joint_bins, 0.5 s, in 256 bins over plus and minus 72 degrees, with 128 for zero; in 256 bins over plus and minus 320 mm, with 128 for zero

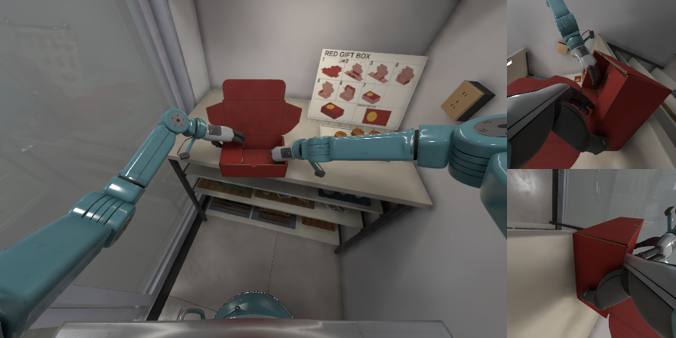R joints 96 31 -118 87 29 -18 -6, 647 -114 829, 79 -14 -60, 0 97 -22, 3, tips 16 38 123, 22 58 124, 5 55 124. L joints 56 17 -31 70 70 -62 -78, 651 88 866, 48 -17 -86, -2 98 -20, 61, tips 15 -9 124, 22 -86 125, 4 -84 125. Torso joints 255. Base. Head 0 50. Camera 164 0 1305, 64 0 -77, 0 -100 0

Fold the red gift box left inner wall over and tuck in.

128 128 128 128 128 128 128 0 128 128 128 128 128 128 128 128 128 125 131 118 139 106 133 135 96 128 122 128 128 129 128 128 135 128 128 128 128 128 128 128
